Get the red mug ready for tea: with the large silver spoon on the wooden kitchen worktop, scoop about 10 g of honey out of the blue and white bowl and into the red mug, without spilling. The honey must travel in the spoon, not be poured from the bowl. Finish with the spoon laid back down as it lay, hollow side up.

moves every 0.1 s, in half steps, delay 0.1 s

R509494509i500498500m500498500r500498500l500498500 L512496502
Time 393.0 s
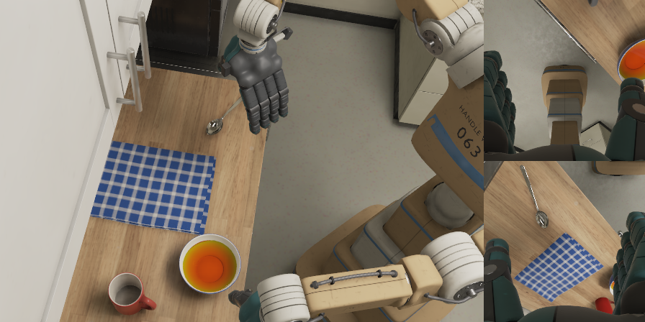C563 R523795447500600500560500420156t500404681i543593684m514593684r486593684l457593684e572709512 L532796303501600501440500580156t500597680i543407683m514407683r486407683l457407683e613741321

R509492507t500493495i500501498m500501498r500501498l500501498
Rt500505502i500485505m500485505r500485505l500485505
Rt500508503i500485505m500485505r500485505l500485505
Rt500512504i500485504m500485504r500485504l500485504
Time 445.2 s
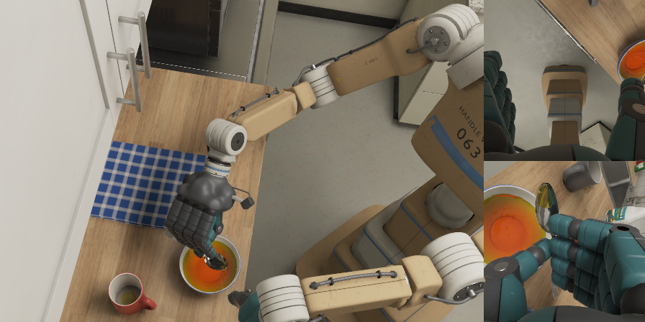C563 R495822356476558422442427464000t500473681i543492668m514492668r486492668l457492668e574801459 L531796302501600501440500580156t500597680i543407683m514407683r486407683l457407683e612740321

L514496504
hold
hold
hold
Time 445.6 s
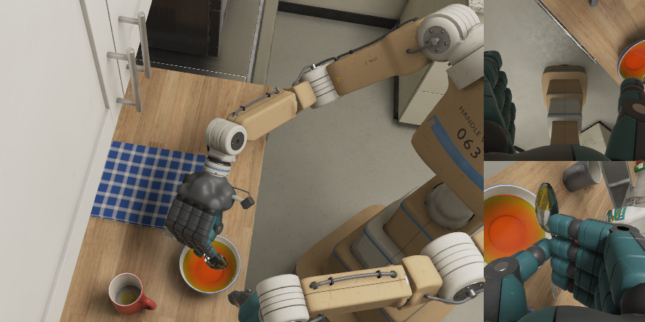C563 R495822356476558422442427464000t500473681i543492668m514492668r486492668l457492668e574801460 L531796302501600501440500580156t500597680i543407683m514407683r486407683l457407683e612740321

hold
R504496499501500504500
R504498499505500509500
R504498499509500511500
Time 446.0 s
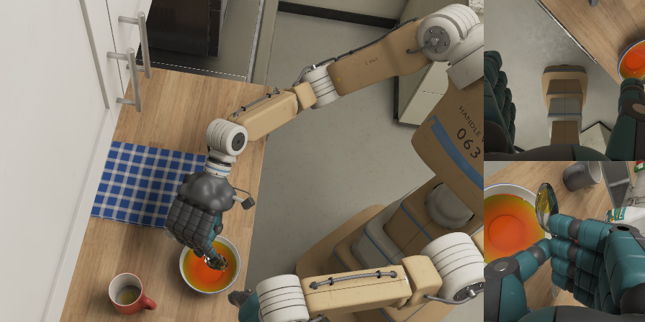C563 R495822356475558423444426463000t500473681i543492668m514492668r486492668l457492668e574802459 L531796302501600501440500580156t500597680i543407683m514407683r486407683l457407683e612740321

R506498499512500516500
R506500499514500518500
R506502499512500518500
R506500499512500518500
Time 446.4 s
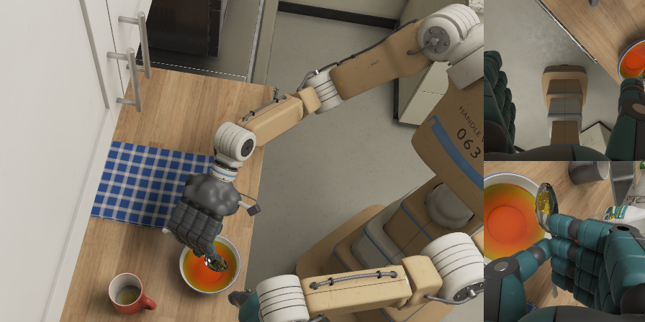C563 R495823355468561428453424456000t500473681i543492668m514492668r486492668l457492668e577804457 L531796302501600501440500580156t500597680i543407683m514407683r486407683l457407683e612740321

R506500499508500513500
R504498497505500509500
R504498499
R504496499502500500500
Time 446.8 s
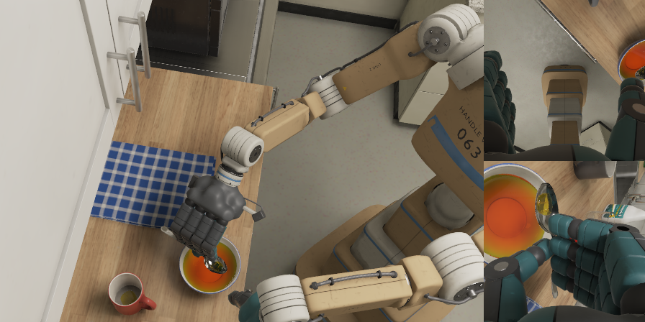C563 R496824355462562431459422452000t500473681i543492668m514492668r486492668l457492668e580806455 L531796302501600501440500580156t500597680i543407683m514407683r486407683l457407683e612740321

hold
hold
hold
hold
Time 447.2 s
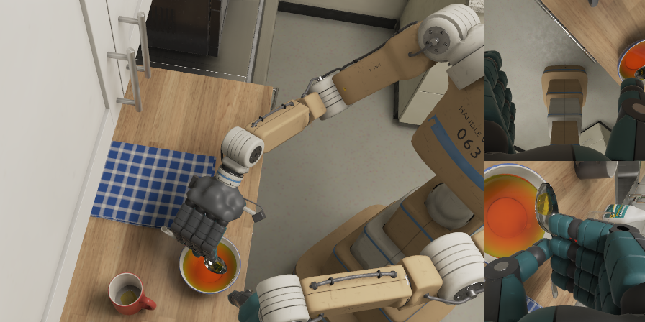C563 R495824355462563432459423451000t500473681i543492668m514492668r486492668l457492668e580806454 L531796302501600501440500580156t500597680i543407683m514407683r486407683l457407683e612740321

hold
hold
hold
hold
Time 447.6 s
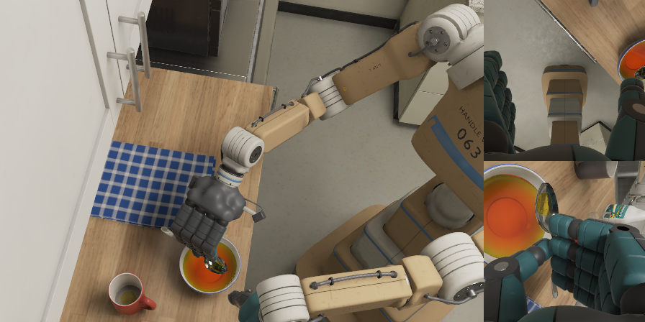C563 R496824355462563432459423451000t500473681i543492668m514492668r486492668l457492668e579806454 L531796302501600501440500580156t500597680i543407683m514407683r486407683l457407683e612740321

hold
hold
R494494499500502500500
R480492497500506500500
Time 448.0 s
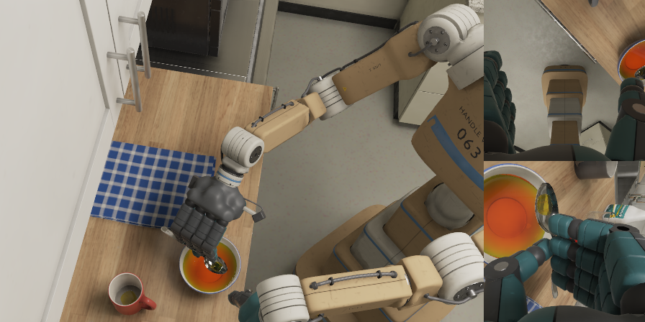C563 R495824355462563432459423451000t500473681i543492668m514492668r486492668l457492668e579806454 L531796302501600501440500580156t500597680i543407683m514407683r486407683l457407683e612740321

R458492495500512500500
R442492493500516502500
R429490489500518502500
R421490488500520500500
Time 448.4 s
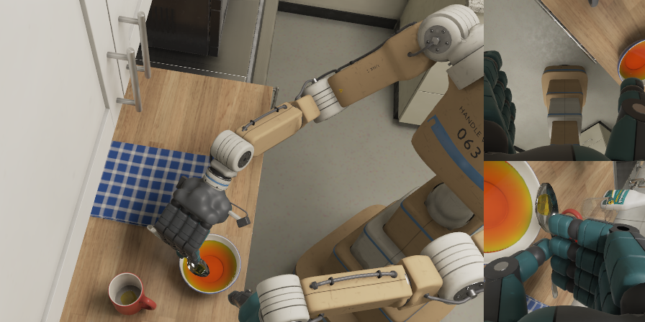C563 R484823354456563436455423456000t500473681i543492668m514492668r486492668l457492668e575803451 L531796302501600501440500580156t500597680i543407683m514407683r486407683l457407683e612740321

R419490488500522500500
R421490488500522502500
R421492488500522502500
R421492488500524502500
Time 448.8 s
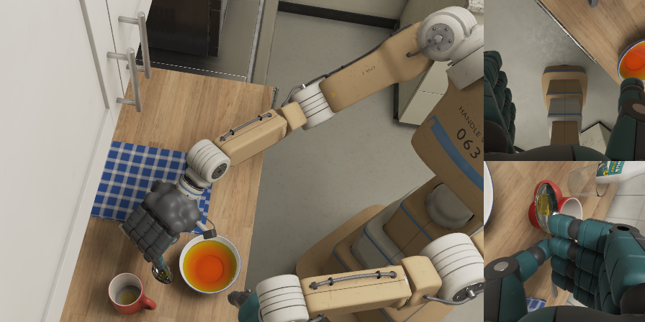C563 R465823351447563443448423463000t500473681i543492668m514492668r486492668l457492668e567796441 L531796302501600501440500580156t500597680i543407683m514407683r486407683l457407683e612741321

R427494489502522502500
R437494490502518502500
R456494494500514502500
R476494497500510502500
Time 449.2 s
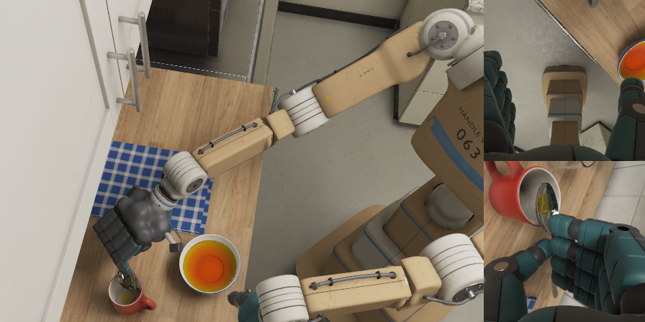C563 R448823348440563451444423470000t500473681i543492668m514492668r486492668l457492668e559786430 L531796302501600501440500580156t500597680i543407683m514407683r486407683l457407683e613741321

hold
R504492501
hold
hold
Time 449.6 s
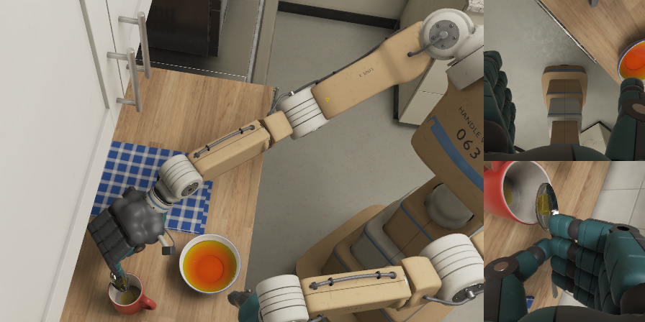C563 R446823348438563453443423472000t500473681i543492668m514492668r486492668l457492668e557784427 L531796302501600501440500580156t500597680i543407683m514407683r486407683l457407683e613741321

R506496499503500506500
R508494497508500513500
R513492496514500520500
R513488496519500527500
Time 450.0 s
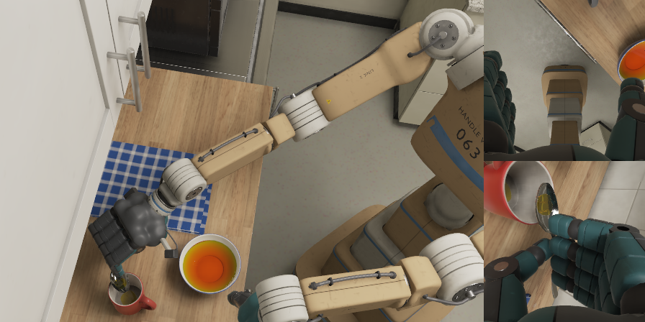C563 R446822348434560455448420469000t500473681i543492668m514492668r486492668l457492668e559785426 L531796302501600501440500580156t500597680i543407683m514407683r486407683l457407683e613741321

R515488494520500531500
R515488492522500531500
R515488490522502531500
R515486490522502531500
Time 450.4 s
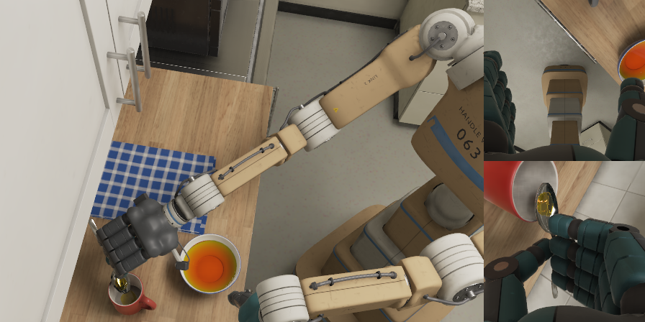C563 R449820347420549466469417454000t500473681i543492668m514492668r486492668l457492668e567793422 L531796302501600501440500580156t500597680i543407683m514407683r486407683l457407683e612741321

R517488490522500531500
R519490490524500531500
R519492490524500531500
R520490486522500531500
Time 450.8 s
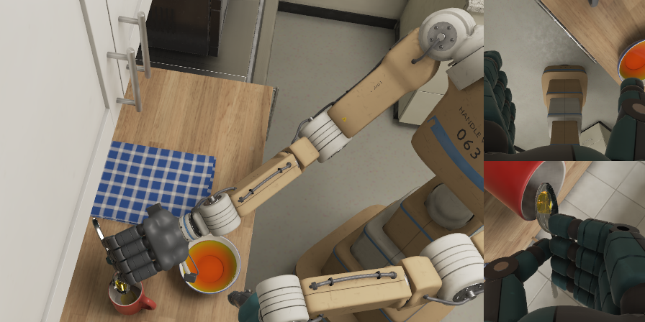C563 R451819345411537472486421441000t500473681i543492668m514492668r486492668l457492668e572796419 L531796302501600501440500580156t500597680i543407683m514407683r486407683l457407683e612741321

R522494489520502529500
R522492489520502529500
R517490492517500522500
R513490494510500515500
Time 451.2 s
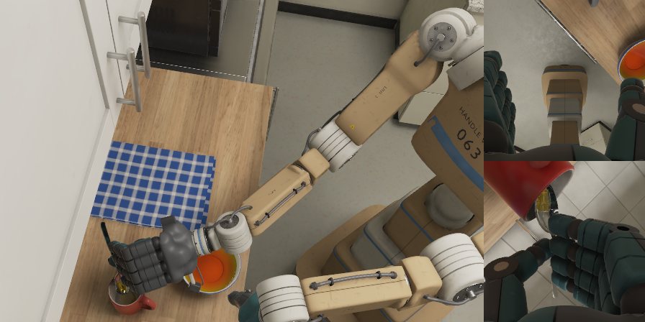C563 R454818342405521477502430428000t500473681i543492668m514492668r486492668l457492668e578799415 L531796302501600501440500580156t500597680i543407683m514407683r486407683l457407683e612741321

R508492499505500509500
hold
hold
hold
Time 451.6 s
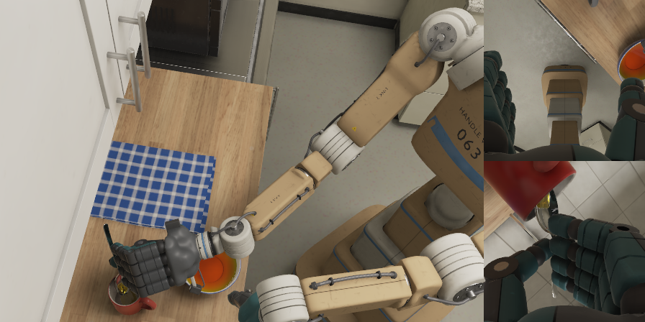C563 R455817341404517478505433426000t500473681i543492668m514492668r486492668l457492668e580800414 L531796302501600501440500580156t500597680i543407683m514407683r486407683l457407683e612740322

hold
hold
hold
hold
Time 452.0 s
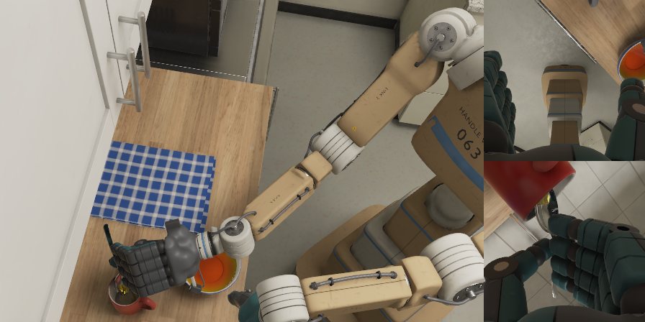C563 R455817341404517478505433426000t500473681i543492668m514492668r486492668l457492668e580800414 L531796302501600501440500580156t500597680i543407683m514407683r486407683l457407683e612740322

hold
hold
hold
hold
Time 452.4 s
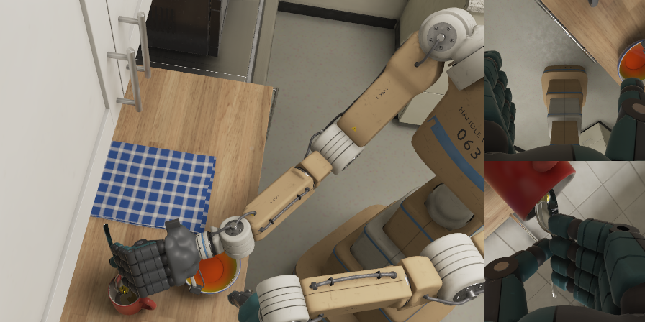C563 R455817341404517478505433426000t500473681i543492668m514492668r486492668l457492668e580800414 L531796302501600501440500580156t500597680i543407683m514407683r486407683l457407683e612740321

hold
hold
hold
hold
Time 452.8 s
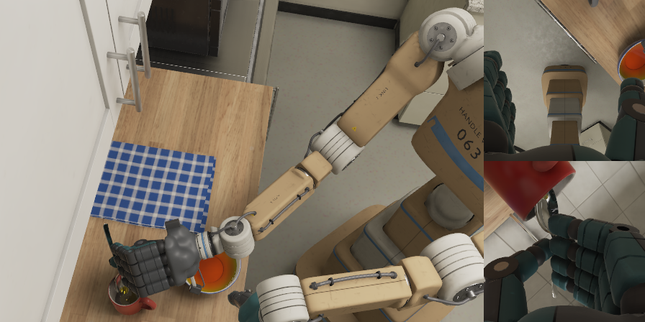C563 R455817341404517478505433426000t500473681i543492668m514492668r486492668l457492668e580800414 L531796302501600501440500580156t500597680i543407683m514407683r486407683l457407683e612740321

hold
hold
hold
hold
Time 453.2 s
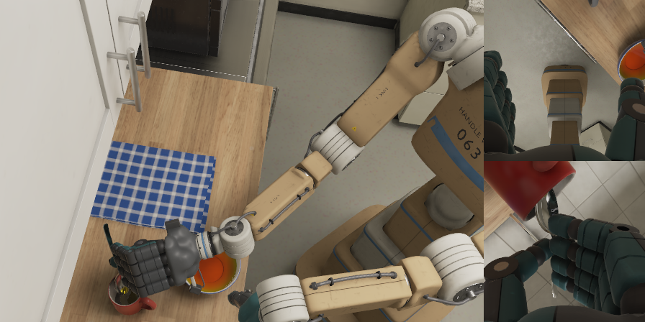C563 R455817341404517478505433426000t500473681i543492668m514492668r486492668l457492668e580800414 L531796302501600501440500580156t500597680i543407683m514407683r486407683l457407683e612740321

hold
hold
hold
hold
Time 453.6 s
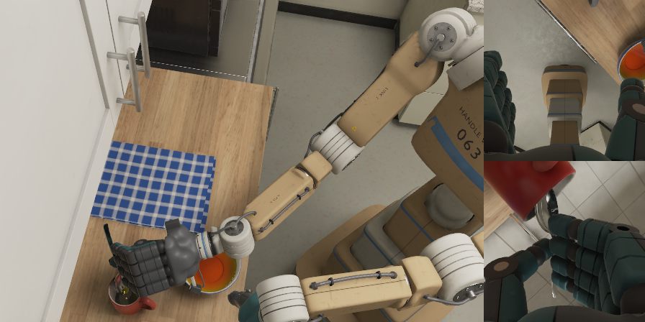C563 R455817341404517478505433426000t500473681i543492668m514492668r486492668l457492668e580800414 L531796302501600501440500580156t500597680i543407683m514407683r486407683l457407683e612740321

hold
hold
hold
R506492503
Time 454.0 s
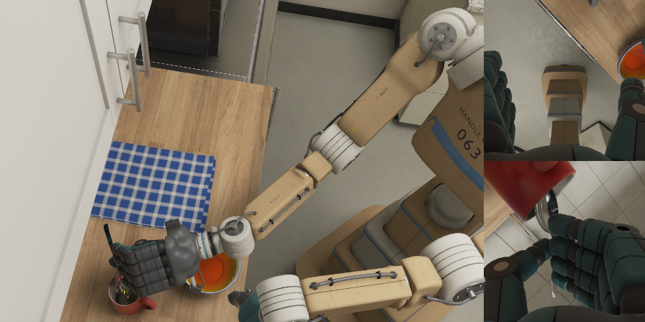C563 R455817341404517478505433426000t500473681i543492668m514492668r486492668l457492668e580800414 L531796302501600501440500580156t500597680i543407683m514407683r486407683l457407683e612740321

L516496504
hold
L514498504
hold
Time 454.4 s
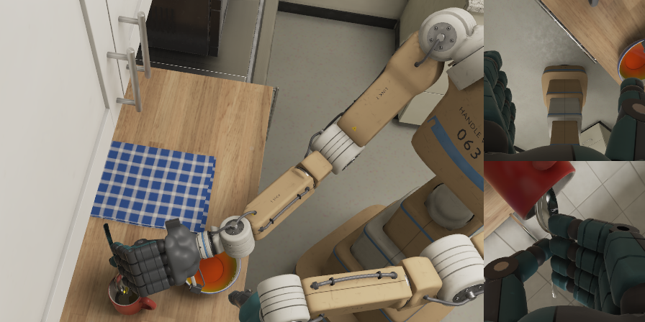C563 R455817341404517478505433426000t500473681i543492668m514492668r486492668l457492668e580800414 L532796302501600501440500580156t500597680i543407683m514407683r486407683l457407683e613741321

hold
hold
hold
R501494504497500496500
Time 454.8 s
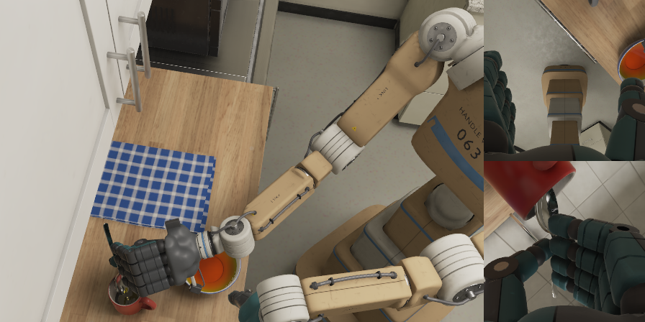C563 R455817341404517478505433426000t500473681i543492668m514492668r486492668l457492668e580800414 L531796302501600501440500580156t500597680i543407683m514407683r486407683l457407683e613741321

R499494506491500489500
R493496509486500480500
R488498513481500473500
R488496515478500471500
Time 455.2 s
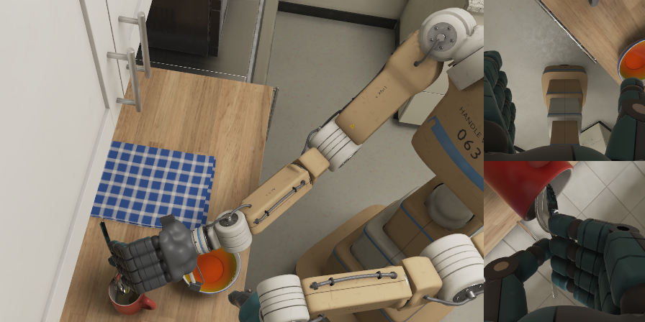C563 R453818343407528476495425434000t500473681i543492668m514492668r486492668l457492668e577799416 L532796302501600501440500580156t500597680i543407683m514407683r486407683l457407683e613741321

R488498515478500471500
R489496511478500471500
R491498511478500469500
R493500511478498469500
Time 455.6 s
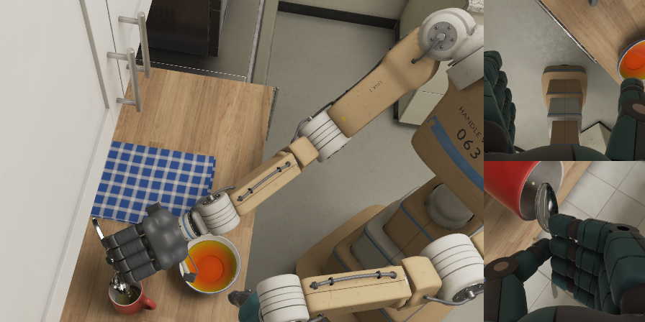C563 R450819345414541471479418446000t500473681i543492668m514492668r486492668l457492668e572796419 L531796302501600501440500580156t500597680i543407683m514407683r486407683l457407683e613741321

R493502511476498471500
R493504511478500471500
R493504509478500469500
R493500507478500469500
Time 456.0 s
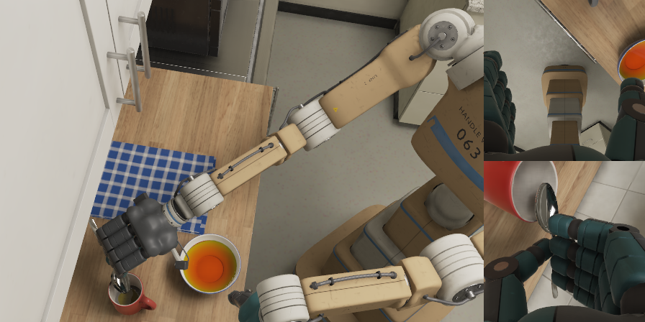C563 R448821347425554462460417460000t500473681i543492668m514492668r486492668l457492668e565791424 L531796302501600501440500580156t500597680i543407683m514407683r486407683l457407683e613741321

R497500508480500471500
R499496506485500478500
R501496504492500485500 L516496504
R504494502495500491500
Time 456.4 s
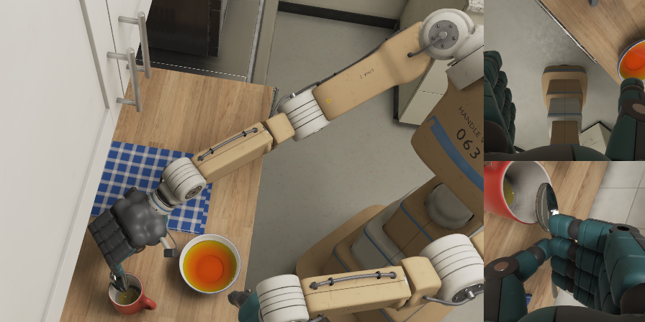C563 R446822348436562454445422472000t500473681i543492668m514492668r486492668l457492668e558785427 L531796302501600501440500580156t500597680i543407683m514407683r486407683l457407683e613741321

hold
hold
hold
hold
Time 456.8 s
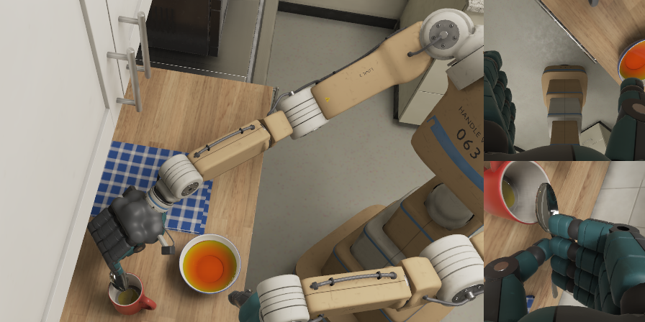C563 R446822349438563453443423473000t500473681i543492668m514492668r486492668l457492668e557784427 L532796302501600501440500580156t500597680i543407683m514407683r486407683l457407683e613742321

hold
R506496499
hold
hold
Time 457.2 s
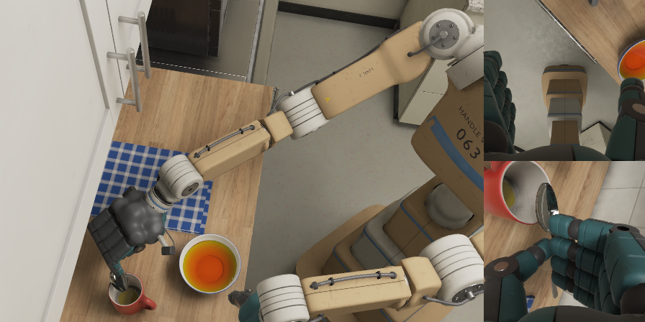C563 R446823348438563453443423473000t500473681i543492668m514492668r486492668l457492668e557784427 L531796302501600501440500580156t500597680i543407683m514407683r486407683l457407683e613742321

hold
hold
R513496512502502500500
R521496525502506498500
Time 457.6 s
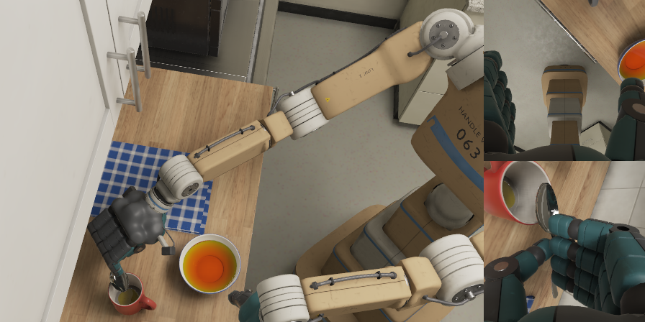C563 R446822349438563453443423473000t500473681i543492668m514492668r486492668l457492668e557784427 L531796302501600501440500580156t500597680i543407683m514407683r486407683l457407683e613742321

R532494549503512494500
R542492566503518490500
R550496581506522489500
R551496587506524487500
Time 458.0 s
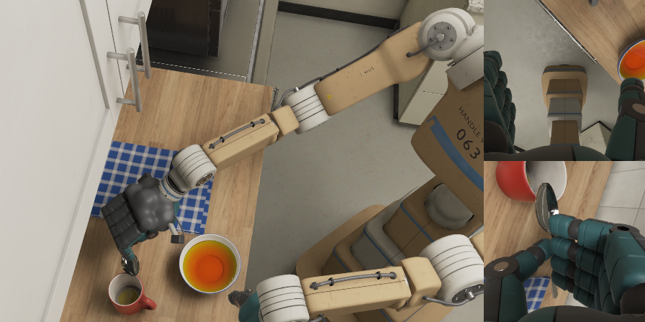C563 R455822363436568464435427479000t500473681i543492668m514492668r486492668l457492668e563793438 L532796302501600501440500580156t500597680i543407683m514407683r486407683l457407683e613742321

R553496590504526486500
R551496589506526487500
R551498591506528487500
R551498591506528487500
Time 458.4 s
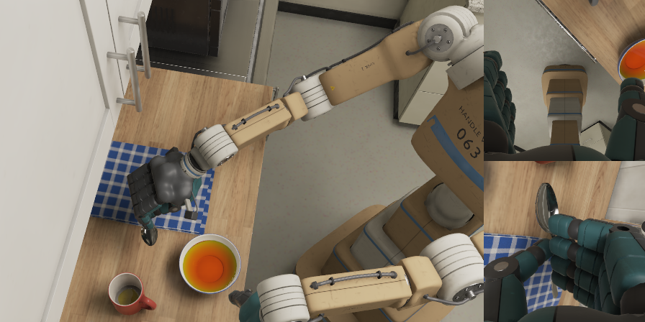C563 R466822383437574478425434491000t500473681i543492668m514492668r486492668l457492668e568798450 L532796302501600501440500580156t500597680i543407683m514407683r486407683l457407683e613741321

R552500593504528486500
R551500591504528486500
R551502591504530484500
R548502593504530484500
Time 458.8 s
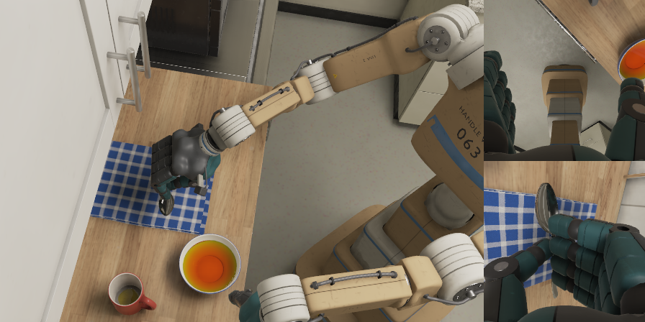C563 R476823401441580491420441504000t500473681i543492668m514492668r486492668l457492668e571799461 L532796303501600501440500580156t500597680i543407683m514407683r486407683l457407683e613741321

R548504593504530486500
R550506593502530486500
R550506593500530484500
R548506595500530484500
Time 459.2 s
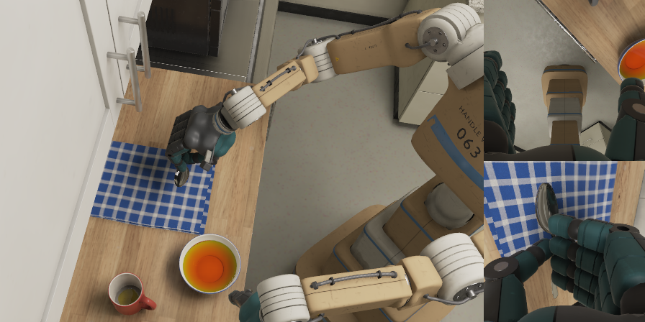C563 R488825424450586505417450525000t500473681i543492668m514492668r486492668l457492668e574794480 L532796303501600501440500580156t500597680i543407683m514407683r486407683l457407683e613741321

R548508595498530486500
R550510595496530485500
R550510595496530485500
R548512593494528485500
